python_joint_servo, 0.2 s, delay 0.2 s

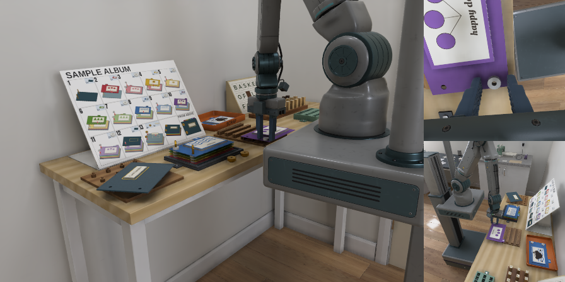R joints 11 28 -11 143 28 11 47, 346 -109 37, 0 1 -100, -100 9 0, 34. Torso joints 510. Base. Camera -169 797 338, 60 -74 -29, -78 -62 -4
arm.servo_j([0.199, 0.493, -0.184, 2.488, 0.489, 0.194, 0.817])
arm.gripper.move(0.034)
torso.move(0.510)
base.move(0.000, 0.000, 0.000)

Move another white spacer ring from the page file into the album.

arm.servo_j([0.218, 0.488, -0.167, 2.494, 0.495, 0.182, 0.806])
arm.gripper.move(0.000)
